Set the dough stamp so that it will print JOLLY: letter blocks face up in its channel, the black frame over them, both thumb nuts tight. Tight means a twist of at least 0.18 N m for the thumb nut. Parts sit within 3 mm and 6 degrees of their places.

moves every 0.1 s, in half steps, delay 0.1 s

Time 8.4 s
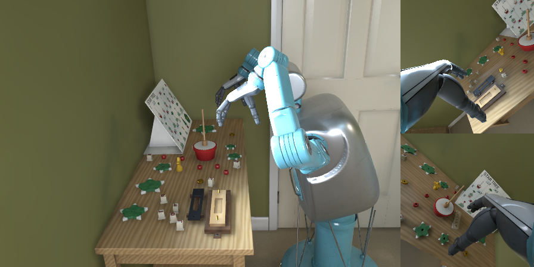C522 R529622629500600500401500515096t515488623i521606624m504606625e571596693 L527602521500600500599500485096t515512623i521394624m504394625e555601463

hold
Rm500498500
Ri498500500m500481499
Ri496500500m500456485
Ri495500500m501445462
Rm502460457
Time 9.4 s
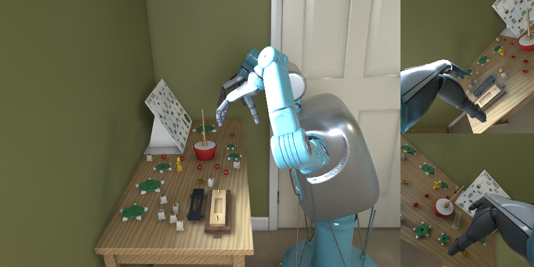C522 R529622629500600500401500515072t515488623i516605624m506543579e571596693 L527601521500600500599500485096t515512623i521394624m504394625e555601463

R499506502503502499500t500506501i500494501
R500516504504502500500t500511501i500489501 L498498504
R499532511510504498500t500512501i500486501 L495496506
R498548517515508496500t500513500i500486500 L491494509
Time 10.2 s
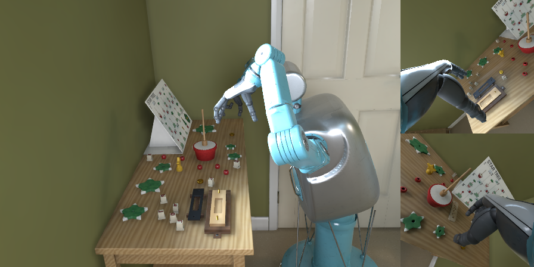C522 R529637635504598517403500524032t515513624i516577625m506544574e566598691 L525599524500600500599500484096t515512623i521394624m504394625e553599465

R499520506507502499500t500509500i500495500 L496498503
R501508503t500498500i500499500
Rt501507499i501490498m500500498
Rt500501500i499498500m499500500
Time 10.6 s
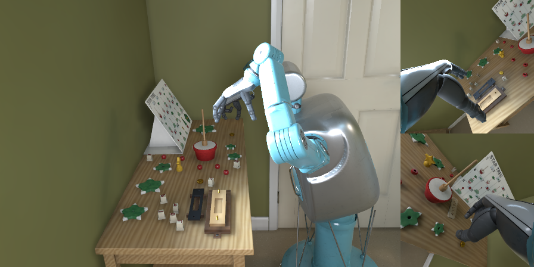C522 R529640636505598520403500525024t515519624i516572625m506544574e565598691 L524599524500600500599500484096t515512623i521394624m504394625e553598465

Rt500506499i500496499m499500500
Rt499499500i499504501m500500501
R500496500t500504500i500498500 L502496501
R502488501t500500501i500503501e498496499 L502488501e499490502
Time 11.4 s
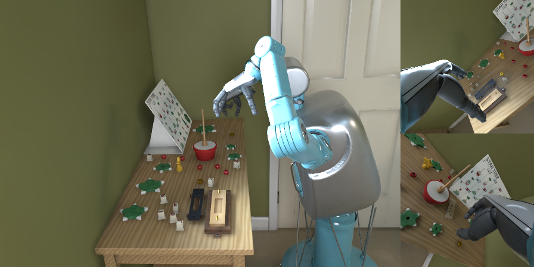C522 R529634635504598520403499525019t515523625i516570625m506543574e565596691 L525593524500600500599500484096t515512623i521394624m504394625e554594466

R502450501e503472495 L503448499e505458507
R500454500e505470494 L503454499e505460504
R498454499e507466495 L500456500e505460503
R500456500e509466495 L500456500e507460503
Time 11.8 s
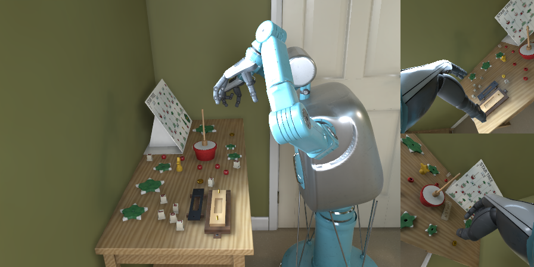C522 R529623635504598520403499525019t515523625i516570625m506543574e566590690 L525582524499600500599501484096t515512623i521394624m504394625e555585467

R502462501e508470497 L500460500e505464503
R500462500e506470496 L499460502502500501500e505464503
R500456500e507468495 L500458500e505462503
R500456500e507466495 L500456500e505460503
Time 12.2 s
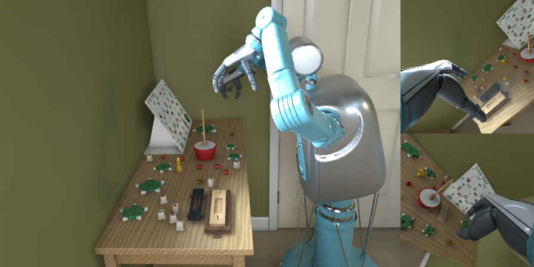C522 R529614635505598520403499525019t515523625i516570625m506543574e568583689 L525573524499600501599501484096t515512623i521394624m504394625e556576468

R500458500e507466495 L500456500e507458503
R500458500e507466495 L498458499e507460503
R500460500e507468495 L498462499e505462503
R497458501e507466495 L499460502e505460504
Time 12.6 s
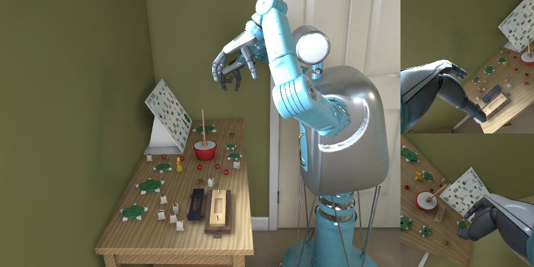C522 R530604635505598520403499525019t515523625i516570625m506543574e570576688 L525563524499600501599501484096t515512623i521394624m504394625e558567469

R497458501e507466495 L499458502e506458505
R500462500e505470494 L498460499e505462504
R500462500e504472495 L498462499e505462504
R498462499e504470495 L498462499498500499500e505462503
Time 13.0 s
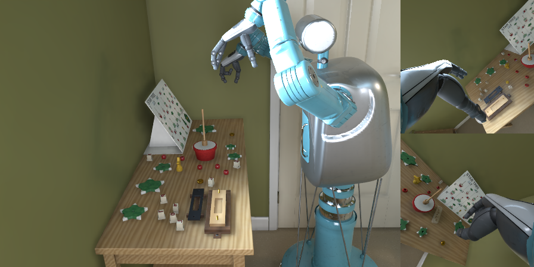C522 R529596635505598520403499525019t515523625i516570625m506543574e571569687 L525555524499600501599501484096t515512623i521394624m504394625e559559469

R500460500e503470495 L498460499e505460504
R499460502e503472495 L497460501e505460504
R497466501e501476494 L497466501e504464500
R497476501e500482496 L497474501e505470498
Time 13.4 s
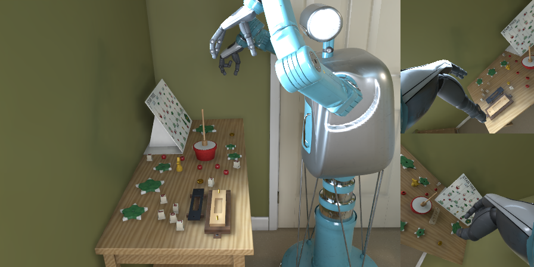C522 R529586636504598520403499525019t515523625i516570625m506543574e572562686 L524545524500600500599500484096t515512623i521394624m504394625e560548470

R498486499501500498500e500488496 L497484501e504482497
R498494499 L497494501501500498500
hold
hold
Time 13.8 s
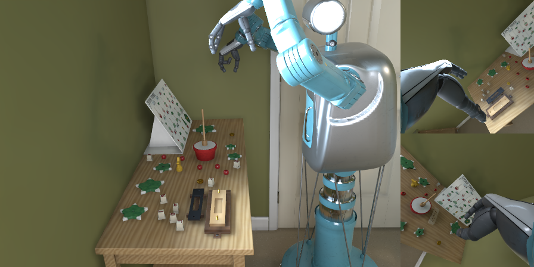C522 R528585635506598520403500525019t515523625i516570625m506543574e572560685 L524544524501600500599499484096t515512623i521394624m504394625e560546470

R502498501
hold
B500501501
B502505508
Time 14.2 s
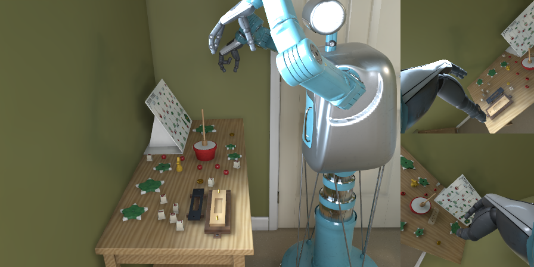C522 R529584636505598520403500525019t515523625i516570625m506543574e572560685 L524543524500600500599500484096t515512623i521394624m504394625e560546470

B505514521
B508525536
B511534549
B513540559
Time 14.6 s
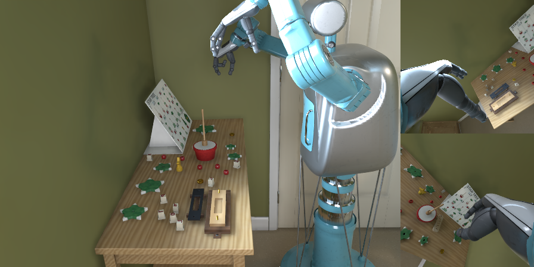C522 R520585620504598520401500517019t515523625i516570625m506543574e563560676 L525543508500600500600500492096t515512623i521394624m504394625e564546460

B513545566
B513547569
B514547569
B513544565
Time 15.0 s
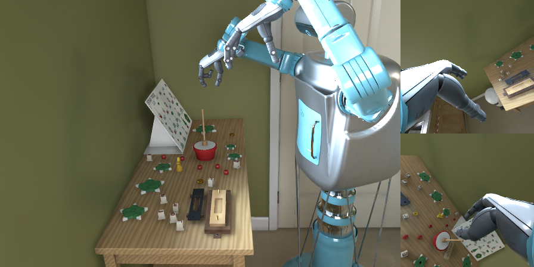C522 R505584575499598521400500496019t515523625i516570625m506543574e536560641 L533543467500600500599500513096t515512623i521394624m504394625e580546430

B512539557
B510532547
B507524535
B504514521
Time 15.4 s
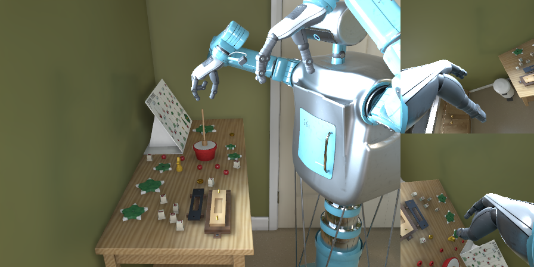C522 R500584535496598521402500479019t515523625i516570625m506543574e516560599 L547543433500600501595500531096t515512623i521394624m504394625e603546402

hold
hold
hold
hold
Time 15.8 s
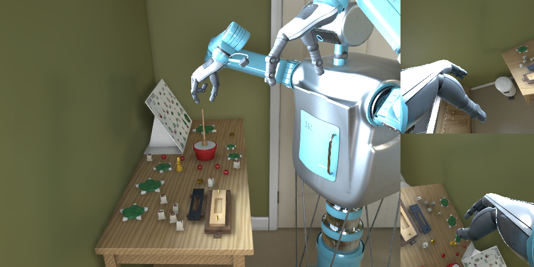C522 R500584533495598520403500478019t515523625i516570625m506543574e516560597 L548543433500600500595500532096t515512623i521394624m504394625e605546401

hold
hold
L499500502
hold
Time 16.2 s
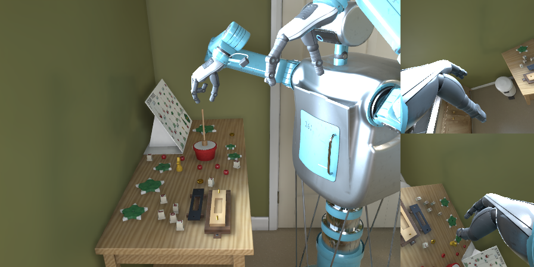C522 R500584533495598520403500477019t515523625i516570625m506543574e516560597 L548543432500600500595500532096t515512623i521394624m504394625e605546401

hold
hold
R493506510500502500500e505496513
R487512523502506501500e511488528 L502500501e510498498
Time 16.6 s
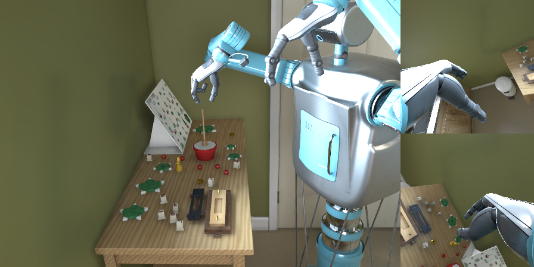C522 R499585533495598521402500478019t515523625i516570625m506543574e516560598 L548543432500600500595500532096t515512623i521394624m504394625e605546401

R476522540502510501500e517486542 L504502500e516494499
R466532557504514500500e523490553 L507504499e517496497
R456540572504518500500e528490560 L507504499e515498496
R450544580504520500500e527500560 L508504497e517498497
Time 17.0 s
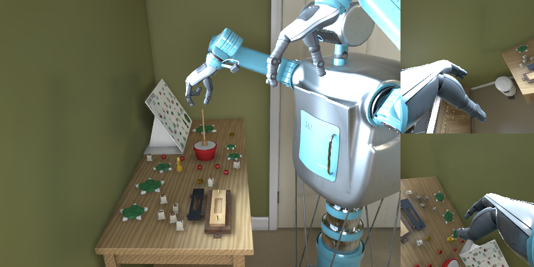C522 R494590543497597523401500486019t515523625i516570625m506543574e519558606 L549544432500600500595500532096t515512623i521394624m504394625e607545401

R446546583504522500500e520520554 L510504498500498500500e514498498
R446548583506522501500e518530546 L509504500e514498498
R446548585506522501500 L507504499e514498498
R446548583506520501500 L508502497e514498498
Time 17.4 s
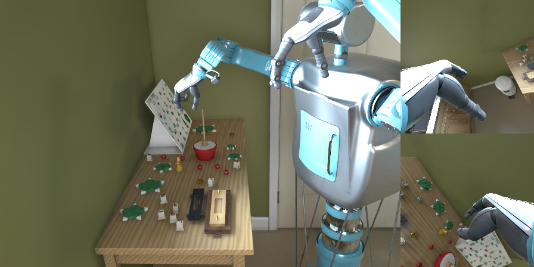C522 R481602564502596528400501505019t515523625i516570625m506544574e525563620 L551545431500600500595500533096t515512623i521394624m504394625e611545400

R447552581506518501500 L508504497e514498498
R445554578506516501500 L505504498e514498498
R443558572504510500500 L503502499e512498499
R442564565504506500500 L503500499e509496500
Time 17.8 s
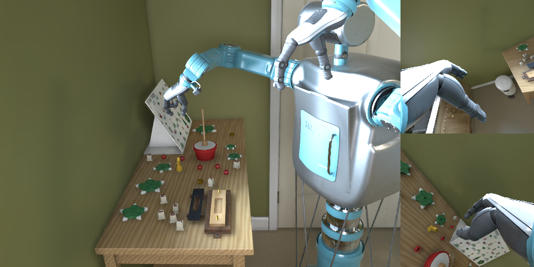C522 R469614581506595531401501516019t515523625i516570625m506544574e528569625 L552546431500600500595500533096t515512623i521394624m504394625e614544400

R441568562504504500500e502536510 Le506496501
R440568560504500502500e501536507
R438570559504500502500e497528501
R438570559504500500500
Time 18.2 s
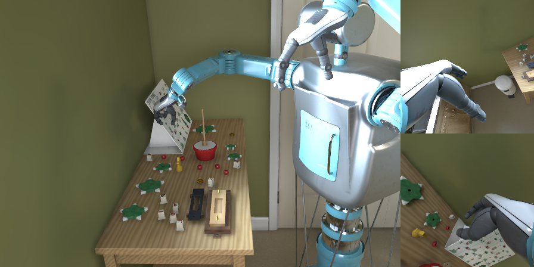C522 R456629595507594534402501518019t515523625i516570625m506544574e528576627 L552546431500600500595500533096t515512623i521394624m504394625e615544400

R439570557506500501500
R439570557
R439570557504500502500
R440568555504500500500
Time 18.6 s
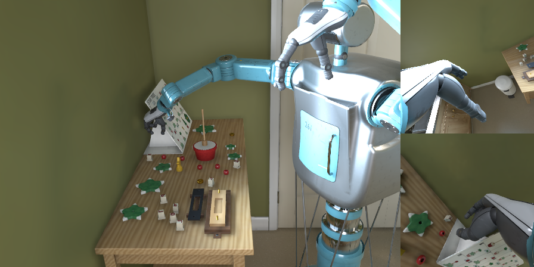C522 R444642606508593537402501519019t515523625i516570625m506544574e525580624 L552545431500600500595500533096t515512623i521394624m504394625e615544400

R445562549
R454552540504498502500
R466538528
R477524515
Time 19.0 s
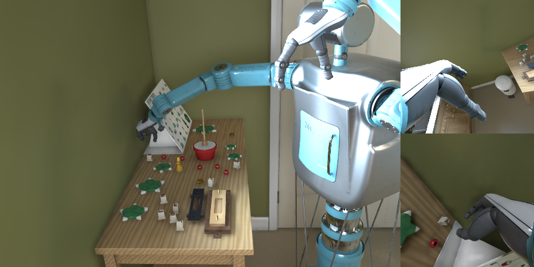C522 R433655618508591540402501519019t515523625i516570625m506544574e520588615 L552546431500600500595500533096t515512623i521394624m504394625e615544400

R488510507499500502500
R496502500
hold
hold
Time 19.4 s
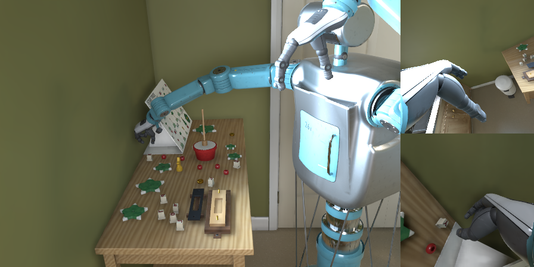C522 R432657619508591540402500519019t515523625i516570625m506544574e519589613 L552546431500600500595500533096t515512623i521394624m504394625e615544400

hold
hold
R500508500500498500500
R501518498500496500500
R500532496500494500500e497508492
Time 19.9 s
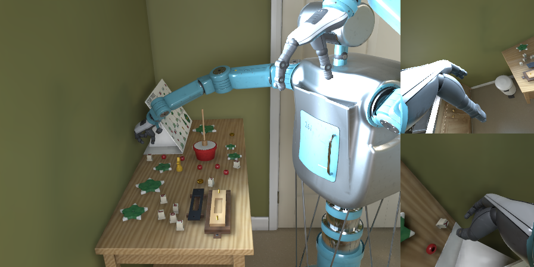C522 R432658619507591540402500518019t515523625i516570625m506544574e519590613 L552546431500600500595500533096t515512623i521394624m504394625e615544400

R500540496500492500500
R501546494500492500500
R500548496500494500500
R499540497500496500500
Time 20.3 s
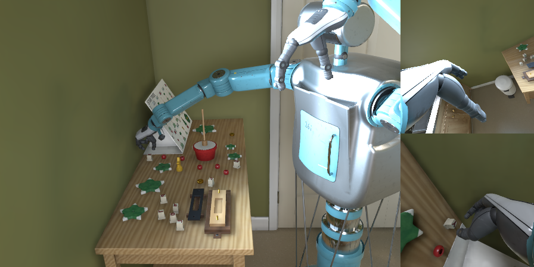C522 R432665618506591540401500513019t515523625i516570625m506544574e519593611 L552546431500600500595500533096t515512623i521394624m504394625e615544400

R501532498
R502520501
R500512500
hold
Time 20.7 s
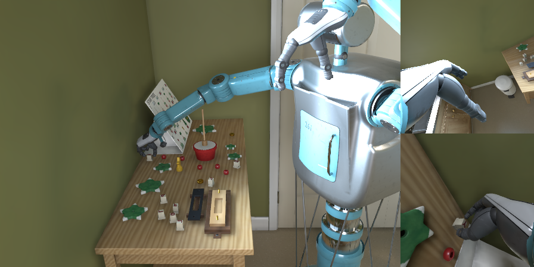C522 R432673617505591541401500511019t515523625i516570625m506544574e518597608 L552546431500600500595500533096t515512623i521394624m504394625e615544400

hold
R500500500
hold
Rt500504499i500498500
Rt500507499i500496500
Rt500506500
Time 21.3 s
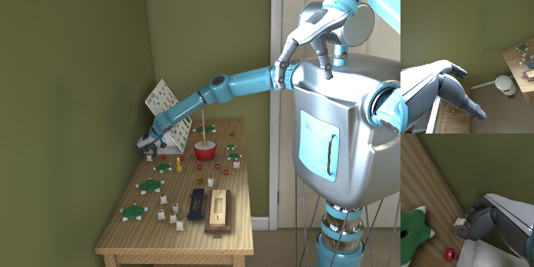C522 R432673617505591541401500511016t515525624i516570625m506543574e518598608 L552546431500600500595500533096t515512623i521394624m504394625e615544400

Ri500496500
Rt499503500i499496500
Rt499504500i499496500
Rt500505500i500496500
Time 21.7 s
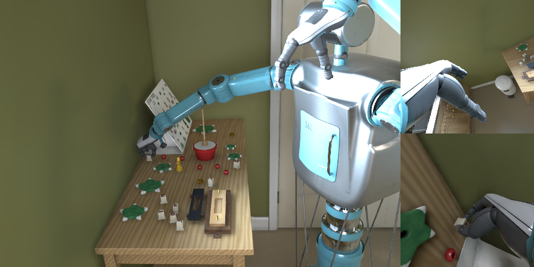C522 R432673617505591541401500511009t515531624i515565625m506543574e518598608 L552546431500600500595500533096t515512623i521394624m504394625e615544400

Rt501500500i500499500
Rt501504498i501495498m500500499
Rt501509497i501490497m500500497
Rt501513496i502488496
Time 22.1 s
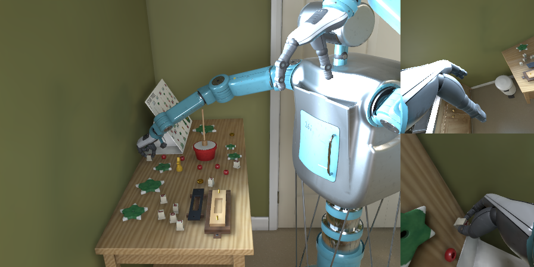C522 R432673617505591541401500511007t515532624i515563625m506544574e518598608 L552546431500600500595500533096t515512623i521394624m504394625e615544400

Rm500500497
Rm500500497
R500498500m500500497
R500492500m500500497
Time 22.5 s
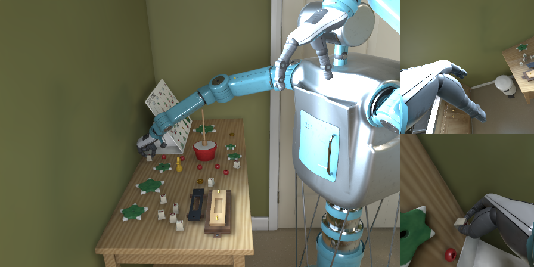C522 R432673617505591541401500511006t515532624i516562625m506544570e518598608 L552546431500600500595500533096t515512623i521394624m504394625e615544400

R500482500m500500497
R500466500
R499454497m500500497
R500444496500498500500
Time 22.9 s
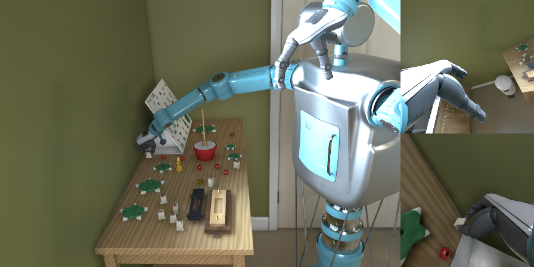C522 R432668617505591541401500511006t515533624i516562625m506544566e519595610 L552546431500600500595500533096t515512623i521394624m504394625e615544400

R502442487500494500500
R504448473500488500500m500501498e507466521
R506460456500480500500e506470519
R506472441500472500500e506480514
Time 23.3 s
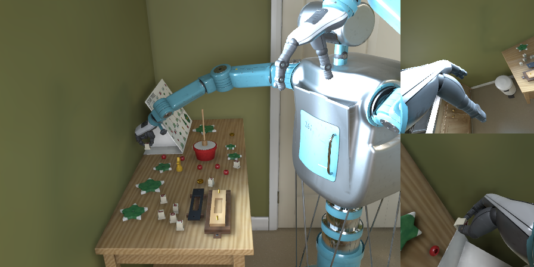C522 R432656613502591541400500504006t515533624i516562625m506544564e520588615 L552545431500600500595500533096t515512623i521394624m504394625e615544400

R507482430500468500500e507490512
R508482424500464500500e502486505
R510486425500464500500
R509484422498464499500
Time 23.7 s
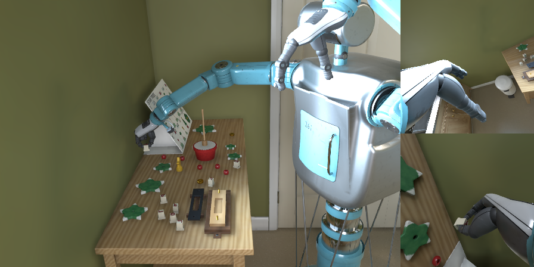C522 R433652598491591540402500479006t515533624i516562625m506545563e521585618 L552546431500600500595500533096t515512623i521394624m504394625e615544400

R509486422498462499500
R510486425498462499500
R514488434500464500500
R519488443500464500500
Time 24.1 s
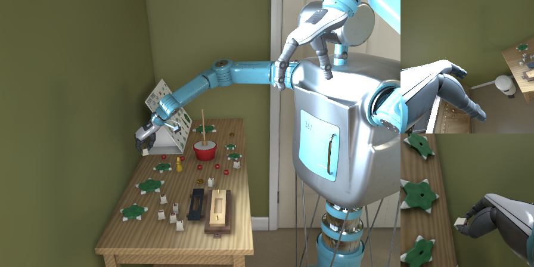C522 R435649581481591536412500453006t515533624i516562625m506545563e521583617 L552546431500600500595500533096t515512623i521394624m504394625e615544400

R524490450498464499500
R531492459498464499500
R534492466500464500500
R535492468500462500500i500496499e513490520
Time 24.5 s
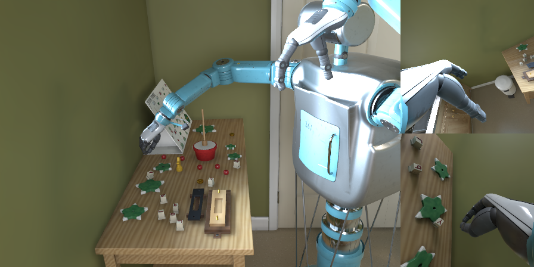C522 R441646570470591528430500429000t516542621i517554622m506545563e523582621 L552546431500600500595500533096t515512623i521394624m504394625e615544400

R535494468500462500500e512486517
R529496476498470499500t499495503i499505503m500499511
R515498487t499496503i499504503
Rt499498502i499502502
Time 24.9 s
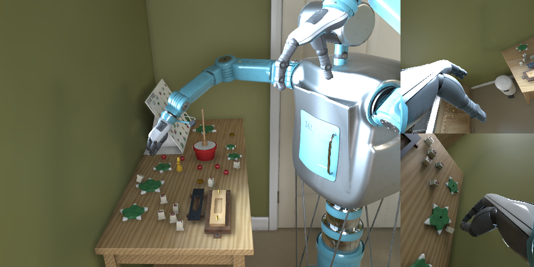C522 R447645564465591521446499416000t515538624i516558625m506543571e525581623 L552546431500600500595500533096t515512623i521394624m504394625e615544400

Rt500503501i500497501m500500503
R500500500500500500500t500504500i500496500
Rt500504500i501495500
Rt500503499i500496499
